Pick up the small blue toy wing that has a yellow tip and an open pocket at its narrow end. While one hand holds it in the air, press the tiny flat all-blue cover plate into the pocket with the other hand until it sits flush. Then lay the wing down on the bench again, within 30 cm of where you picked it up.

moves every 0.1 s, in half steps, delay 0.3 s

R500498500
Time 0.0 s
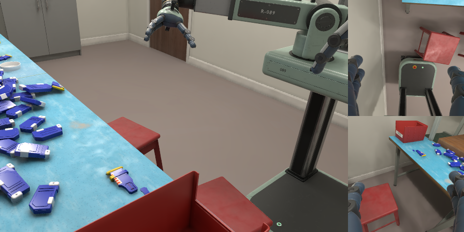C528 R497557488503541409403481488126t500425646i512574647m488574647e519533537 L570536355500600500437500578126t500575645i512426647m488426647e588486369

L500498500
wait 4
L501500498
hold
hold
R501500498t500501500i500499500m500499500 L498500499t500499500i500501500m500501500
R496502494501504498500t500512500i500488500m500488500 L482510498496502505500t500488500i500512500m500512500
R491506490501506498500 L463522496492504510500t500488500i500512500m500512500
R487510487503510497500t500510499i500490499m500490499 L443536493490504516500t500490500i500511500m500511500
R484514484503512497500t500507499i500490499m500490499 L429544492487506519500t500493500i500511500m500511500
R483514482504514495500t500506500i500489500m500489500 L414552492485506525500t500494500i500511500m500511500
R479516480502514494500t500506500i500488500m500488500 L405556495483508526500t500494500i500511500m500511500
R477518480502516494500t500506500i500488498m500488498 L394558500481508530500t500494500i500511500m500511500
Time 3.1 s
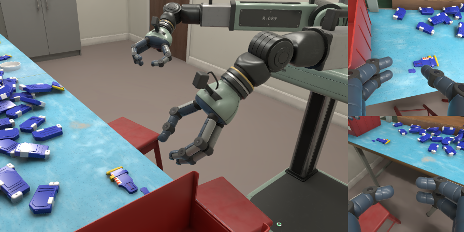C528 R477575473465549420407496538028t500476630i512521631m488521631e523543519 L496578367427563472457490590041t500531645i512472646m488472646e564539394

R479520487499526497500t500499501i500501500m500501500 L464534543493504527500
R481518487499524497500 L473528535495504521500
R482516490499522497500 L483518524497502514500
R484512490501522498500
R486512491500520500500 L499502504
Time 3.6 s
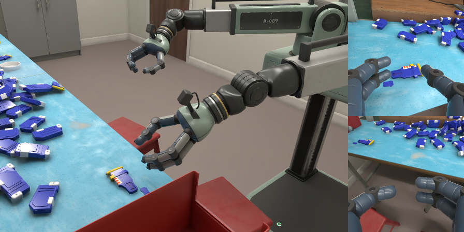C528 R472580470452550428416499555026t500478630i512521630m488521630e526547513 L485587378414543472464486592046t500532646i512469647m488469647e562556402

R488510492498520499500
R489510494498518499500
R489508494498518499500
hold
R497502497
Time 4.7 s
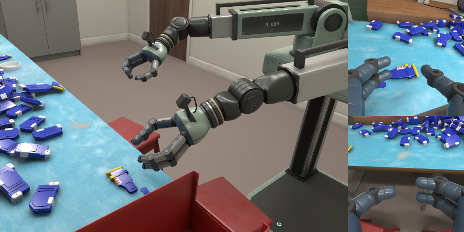C528 R468584469440550437428500569026t500478629i512521630m488521630e529550507 L485588379413541472464486592046t500532646i512469647m488469647e561559403

R501496498 L500496500
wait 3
L496518501
L489538502
L486550504
L488548504
L493542502
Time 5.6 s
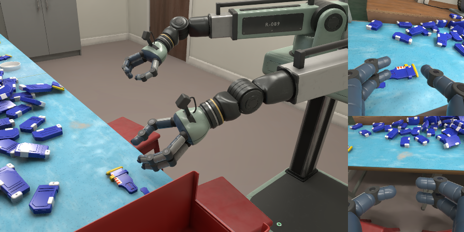C528 R468583469440550437428500569026t500478629i512521630m488521630e529550507 L484590379413541472464486592046t500532646i512469647m488469647e561560403

L496532501
L493522496
L489512490
L482502479
L474498470
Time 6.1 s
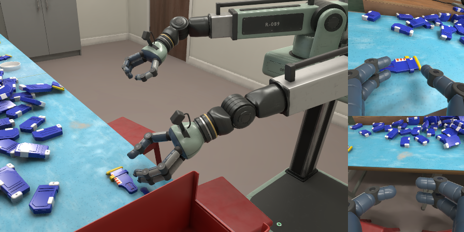C528 R468583469440550437428500569026t500478629i512521630m488521630e529550507 L482599379413541472464486592046t500532646i512469647m488469647e558568404

L467498467
L462498468
L458498475
L456498481
L453498490
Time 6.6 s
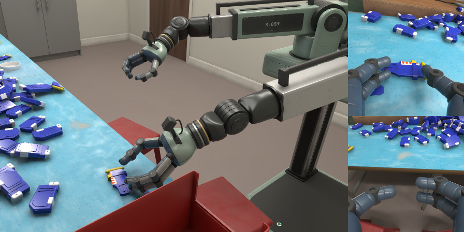C528 R468583469440550437428500569026t500478629i512521630m488521630e529550507 L476599374413541472464486592046t500532646i512469647m488469647e553568399

L453498496
L451498507
L454498512
L455498521
L460498524
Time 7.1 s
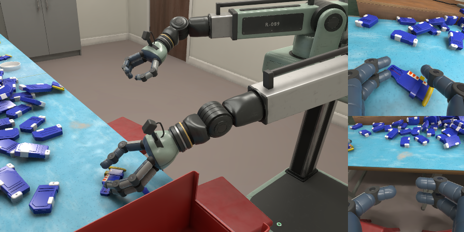C528 R468583469440550437428500569026t500478629i512521630m488521630e529550507 L467599372413541472464486592046t500532646i512469647m488469647e543569397

L472498520
L488496511t500498500i500501500m500501500
L501488503498500499500t500499500i500502500m500502500
L508480501494498498500
L518476502487494495500i500501500m500501500
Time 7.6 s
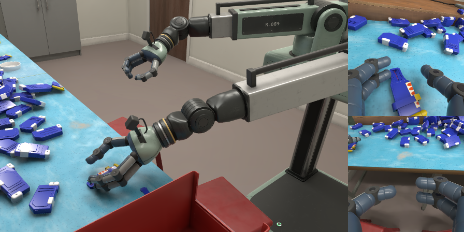C528 R468583469440550437428500569026t500478629i512521630m488521630e529550507 L460599376413541472464486592045t500531646i512469647m488469647e536569400

L527478507480488491500
L536482512468482487500
L541484516461478485500
L545486516457476483500
L544486515457476483500
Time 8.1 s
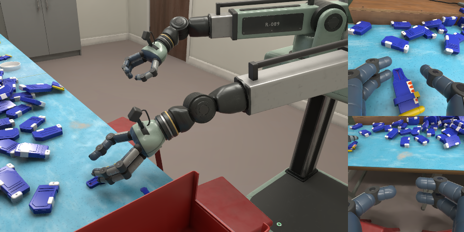C528 R468583469440550437428500569026t500478629i512521630m488521630e529550507 L464596377417542464459497591043t500531646i512470647m488470647e538565405

L532488511468482489500
hold
hold
L503498499498498499500
hold
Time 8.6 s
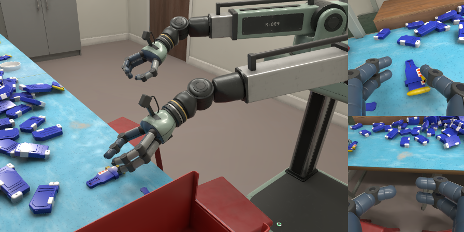C528 R468583469440550437428500569026t500478629i512521630m488521630e529550507 L471594379427537443448523582043t500531646i512470647m488470647e540566418

hold
L488510498500502500500
L477522499500504500500
L471530499
L473530499500504500500
L480526497500504500500
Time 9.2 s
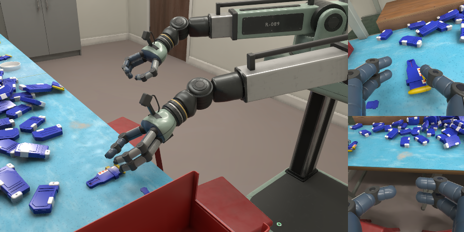C528 R468583469440550437428500569026t500478629i512521630m488521630e529550507 L470595379427537443448524582043t500531646i512470647m488470647e539567418

L489522496
L493518496
L497514497t500494500i500505500m500505500
L496510499
L499506497t500495500i500505500m500505500
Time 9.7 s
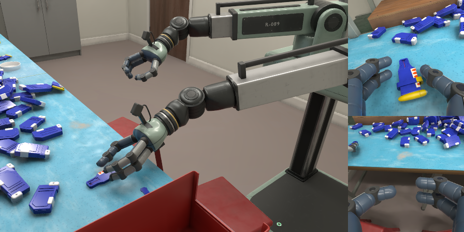C528 R468583469440550437428500569026t500478629i512521630m488521630e529550507 L466600379426537444450524583043t500531646i512470647m488470647e535572417

Lt500497499
L503502499t500493498i500505499m500505499
Lm500505499
Lt500495499i500504499
Lt500498500i500501500
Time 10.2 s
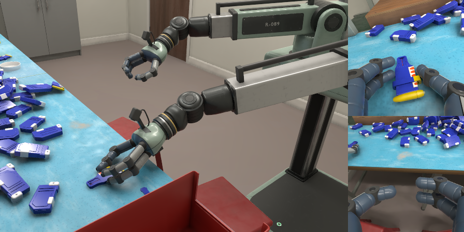C528 R468583469440550437428500569026t500478629i512521630m488521630e529550507 L465602379426537445450524583029t500523645i512477647m488476647e535573417

L500496500t500497500i500502500m500505499
L500492500
L500488500m500506499
L500480500
L500472500t500496499i500501500
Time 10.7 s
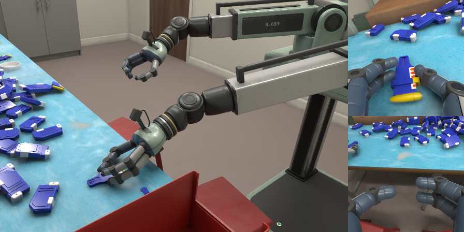C528 R468583469440550437428500569026t500478629i512521630m488521630e529550507 L465602379426537445450524583025t500521645i512481646m488476647e535573417

L501462498
L501464498
hold
hold
L500494500
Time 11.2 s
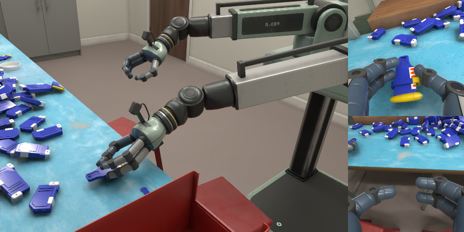C528 R468583469440550437428500569026t500478629i512521630m488521630e529550507 L465596379426537445450524583025t500521645i512482646m488476647e535569417

hold
hold
L513486506
R501498496 L525476513
R501500471499498502500 L541466516
R504504440499496504500 L550466513
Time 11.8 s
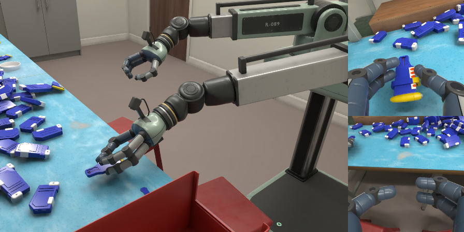C528 R468583469440550437428500569026t500478629i512521630m488521630e529550507 L465595379426537445450524583025t500521645i512482646m488476647e535567417

R505506406497494503500 L564468503500498500500
R510508385496492505500 L575472490
R516510368494492504500 L584478478500496500500
R522512355494490504500 L589482469
R528514349494490504500 L591484468500496500500
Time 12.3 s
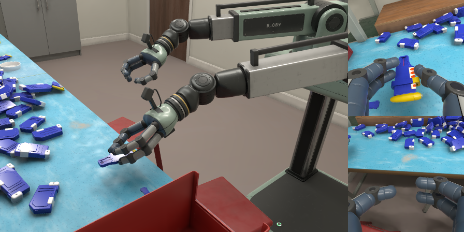C528 R468584456441548435426500567026t500478629i512521630m488521630e529551498 L476589381426537444450524583025t500521645i512482646m488476647e546562419

R536514345494490504500 L592484466
R544516348494490504500 L593484464499496497500
R552516349494490504500 L593484464
R559516353494490504500 L592484466499496497500
R564516355494490504500 L592486466
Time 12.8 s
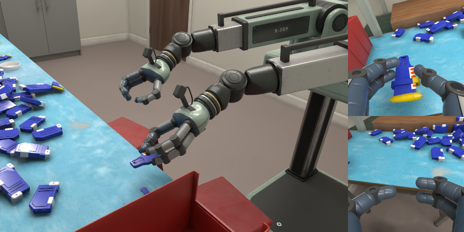C528 R473587429444544430422500562026t500478629i512521630m488521630e531556477 L493586375427537443448524582025t500521645i512482646m488476647e563559415

R568516363494490504500 L592486466498496499500
R569516372495490502500 L592486466
R568514388495492502500 L588486467498496499500
R562512405497494501500 L582486469
R554510423497494501500 L573488472500496500500
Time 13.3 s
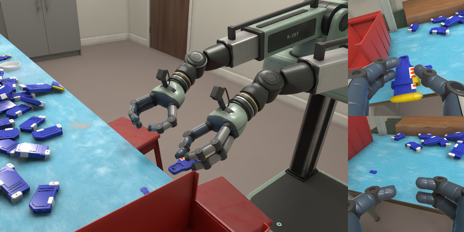C528 R486591397448540424417500556026t500478629i512521630m488521630e539561456 L513583367429538441446526580025t500521645i512482646m488476647e580556411

R544508439 L561490476
R528504461 L541492485
L522496493
hold
L503498499
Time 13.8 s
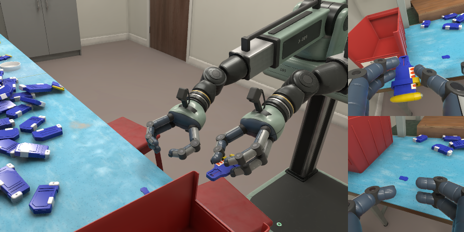C528 R496593382450538422416500554026t500478629i512521630m488521630e545564444 L527581362430538439445526579024t500521645i512482646m488476647e593554408

hold
hold
R493504478494498504500
R483510456489498507500
R476516439487500508500
R473518436484500509500
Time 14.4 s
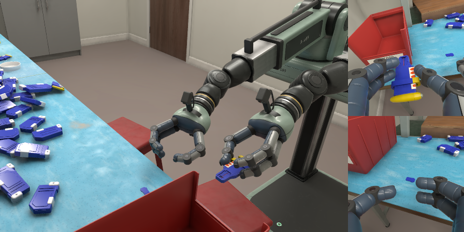C528 R497593379451537421415500553026t500478629i512521630m488521630e546564443 L529581361430538439445526579024t500521645i512482646m488476647e594554408

R475518438486500510500
R478518448487500508500
R483516458
R487516470492502504500
R492516480
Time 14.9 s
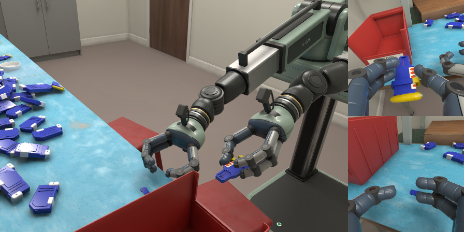C528 R492597368449527418415500553026t500478629i512521630m488521630e540573433 L529581361430538439445526579024t500521645i512482646m488476647e594554408

R495518490
R498516495
R499512497
R501508498
hold
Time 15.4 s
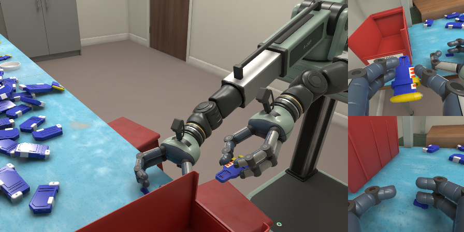C528 R490600363448523418415500553026t500478629i512521630m488521630e539578429 L529581361430538439445526579024t500521645i512482646m488476647e594554408

R501500504
R501498509
R502498518
R503498522
R505500529
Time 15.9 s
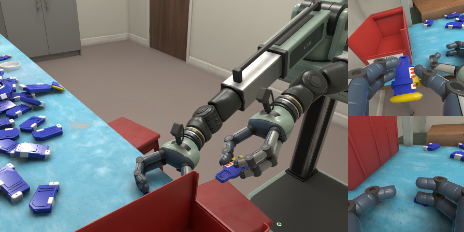C528 R490602363448523418415500553026t500478629i512521630m488521630e539579430 L529581361430538439445526579024t500521645i512482646m488476647e594554408

R505500535
R506500544
R508498551
R507498553
R507498549
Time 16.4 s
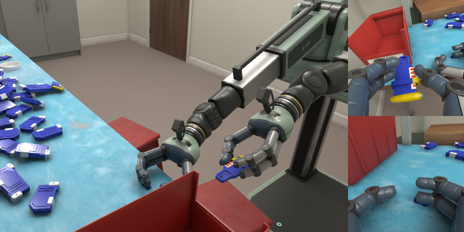C528 R491602368448523417415500553026t500478629i512521630m488521630e540579435 L529581361430538439445526579024t500521645i512482646m488476647e594554408

R505498540m500500501
R504498531
R503498522
R502498518
R502492511
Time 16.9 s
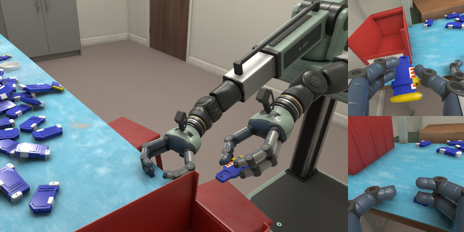C528 R492602378448523418415500553026t500478629i512521630m488521631e542579444 L529581361430538439445526579024t500521645i512482646m488476647e594554408

R502486507
hold
hold
hold
hold
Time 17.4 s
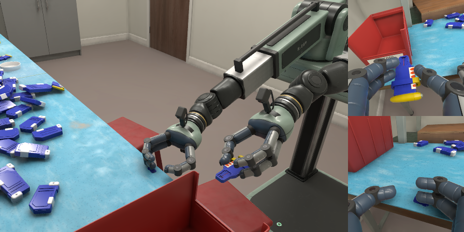C528 R493600381448523418415500553026t500478629i512521630m488521631e543577446 L529581361430538439445526579024t500521645i512482646m488476647e594554408

R502486494501496503500
R505476487502492505500
R513468475503482510500
R520466460506474513500
R531464447511464518500m500500499
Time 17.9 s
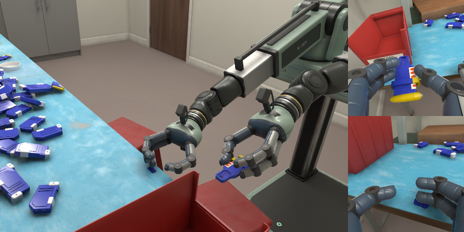C528 R493599380449523417415499552026t500478629i512521630m488521631e542576445 L529581361430538439445526579024t500521645i512482646m488476647e594554408

R540462438518454523500
R549468436523446525500
R552474440531442526500
R552486452538442524500
R546496465545444522500
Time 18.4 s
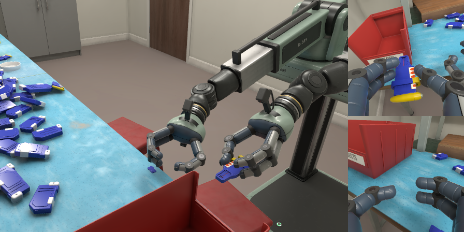C528 R500592370469525408405484528026t500478629i512521630m488521630e537569441 L529581361430538439445526579024t500521645i512482646m488476647e594554408

R536510483552448520500
R522520499559452518500
R504530514564458518500
R485536526568466517500
R468538538573474516500
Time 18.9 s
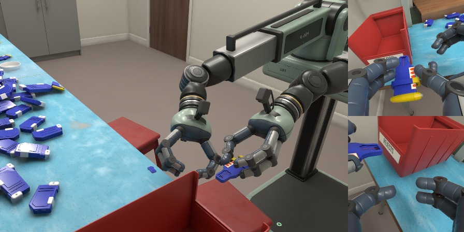C528 R509592363499551414407468482026t500478629i512521630m488521630e529557431 L529581361430538439445526579024t500521645i512482646m488476647e594554408

R456532548575480517500
R445522557575486517500
R438510563572490518500
R436498563568496517500
R439488560560500516500
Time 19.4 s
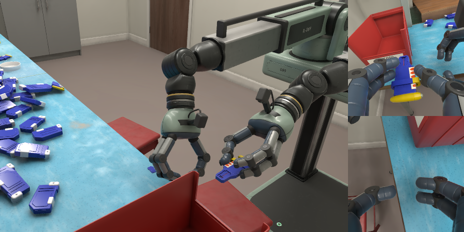C528 R502601373504589454418477448026t500478629i512521630m488521630e520546419 L529581361430538439445526579024t500521645i512482646m488476647e594554408

R446482551550504515500
R456480542540504514500
R472484526526502509500
hold
hold
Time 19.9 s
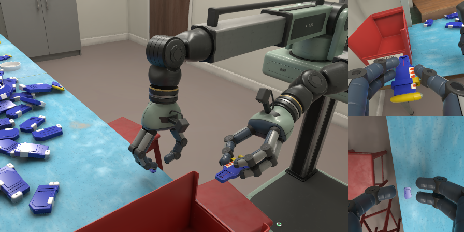C528 R491599385494599489419489442026t500478629i512521630m488521630e513539409 L529581361430538439445526579024t500521645i512482646m488476647e594554408

R499498502
hold
R500498500
R500504500500502500500
R498516499500504500500
R499528497497506501500
R501532498
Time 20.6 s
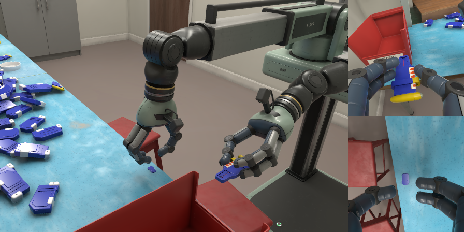C528 R490598386493600494419491442026t500478629i512521630m488521630e512538407 L529581361430538439445526579024t500521645i512482646m488476647e594554408

R500528500
R500524500500502500500
R500518500
R500516500
R502510501
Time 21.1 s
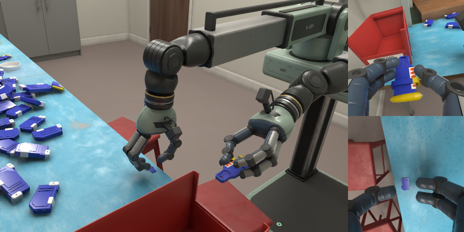C528 R489604385492599493418490444026t500478629i512521630m488521630e512543407 L529581361430538439445526579024t500521645i512482646m488476647e594554408

hold
hold
R500500500t500505500i500495500m500495500
hold
hold
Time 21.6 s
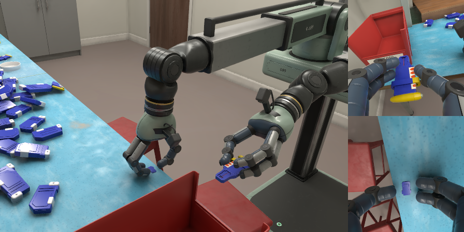C528 R489606386492599493417490444026t500478629i512521630m488521630e512545407 L529581361430538439445526579024t500521645i512482646m488476647e594554408

Rt500503500i500495500m500495500
hold
Rt500502500i500495500m500495500
Rt500503500i500495500m500495500
Ri500495500m500495500
